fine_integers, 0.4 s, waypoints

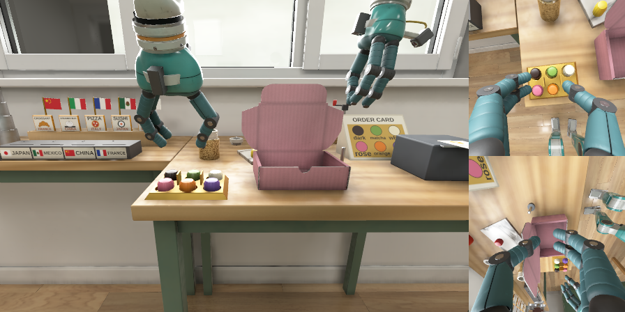R 639 -160 164, -4 20 -98, -100 -9 2, 20, tips 0 -19 146, 12 18 147, -12 18 146. L 536 151 98, 45 8 -89, -1 -100 -10, 49, tips 0 34 145, 12 -32 146, -12 -32 146. Base. Head 8 16. Camera 185 12 174, 95 13 -28, 14 -99 0
63933,-15962,16382,-22145,20306,2506,2014,0,-1919,14578,1152,1791,14691,-1152,1817,14643,53571,15099,9810,-29648,556,-7096,4869,0,3357,14528,1151,-3221,14623,-1152,-3222,14623,0,0,0,1358,2876

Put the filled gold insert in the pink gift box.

68203,-16186,16782,-22199,19593,2855,2001,0,-1880,14557,1151,1766,14669,-1152,1742,14593,54220,14784,8810,-29470,547,-7594,4908,0,3388,14533,1151,-3257,14629,-1152,-3257,14629,-1,-3,0,1211,2887
